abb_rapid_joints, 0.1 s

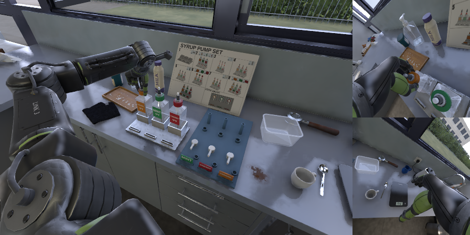R joints 99 23 -62 80 -119 99 -132, 584 -108 372, 0 0 -100, 100 0 0, 96, tips 15 -12 123, 21 106 124, 4 106 125, -13 107 122, -28 104 102. L joints 114 88 -113 91 54 -86 82, 401 644 172, -1 0 -100, -20 -98 0, 28, tips 17 -25 124, 24 -70 125, 5 -68 125, -10 -41 57, -21 -41 52. Torso joints 450. Base. Head 48 41. Camera 79 65 578, 50 56 -66, 74 -67 0
T_ROB_R: MoveAbsJ [98.6,23.2,-62.2,79.7,-118.6,99.3,-132.3], vmax, fine, tool0;
T_ROB_R: g_MoveTo 96.0;
T_ROB_R: Set_thumb [15.0,-12.0,123.1];
T_ROB_R: Set_index [21.1,105.6,124.2];
T_ROB_R: Set_middle [4.0,106.3,125.3];
T_ROB_R: Set_ring [-12.5,106.7,121.6];
T_ROB_R: Set_little [-28.1,104.4,102.2];
T_ROB_L: MoveAbsJ [113.6,87.8,-112.6,90.6,54.1,-85.8,82.3], vmax, fine, tool0;
T_ROB_L: g_MoveTo 28.5;
T_ROB_L: Set_thumb [17.0,-25.2,124.2];
T_ROB_L: Set_index [23.8,-69.5,125.1];
T_ROB_L: Set_middle [5.5,-67.7,125.1];
T_ROB_L: Set_ring [-9.9,-41.0,57.2];
T_ROB_L: Set_little [-21.2,-40.6,51.8];
Set_torso [450.2];
Set_base [0.0,0.0,0.0];
Set_head [48.1,40.8];

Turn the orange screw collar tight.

T_ROB_R: MoveAbsJ [98.7,23.1,-62.2,79.4,-118.6,99.3,-132.5], vmax, fine, tool0;
T_ROB_L: MoveAbsJ [115.4,95.4,-110.9,92.6,58.9,-70.9,53.1], vmax, fine, tool0;
T_ROB_L: g_MoveTo 13.6;
T_ROB_L: Set_thumb [17.6,-54.7,113.7];
T_ROB_L: Set_index [22.1,-53.5,121.1];
T_ROB_L: Set_middle [5.5,-53.6,120.0];
T_ROB_L: Set_ring [-10.0,-41.2,57.0];
T_ROB_L: Set_little [-20.8,-40.6,51.8];
Set_torso [449.3];
Set_base [0.1,0.1,0.0];
